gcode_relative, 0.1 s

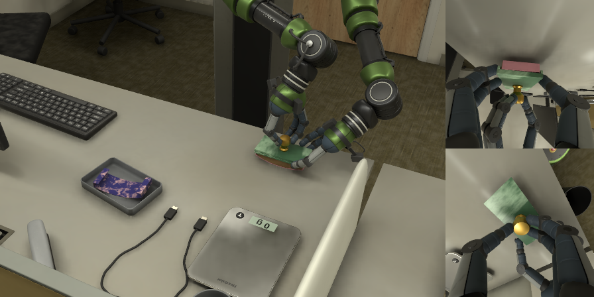R 490 61 69, -1 -1 -100, -52 85 0, 18, tips 0 -17 143, 12 18 145, -12 18 146. L 510 106 35, -29 -63 -72, 91 -42 0, 60, tips 0 39 146, 12 -40 147, -12 -37 146. Base. Camera 1580 -72 907, -78 -1 -62, -1 100 0

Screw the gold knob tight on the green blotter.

T1 G91 G1 X-0.7 Y-0.6 Z-0.1 A-0.2 B-0.3 C-12.1 S3.1
T2 G91 G1 X0.0 Y0.0 Z0.0 A0.0 B0.0 C0.0 S45.1
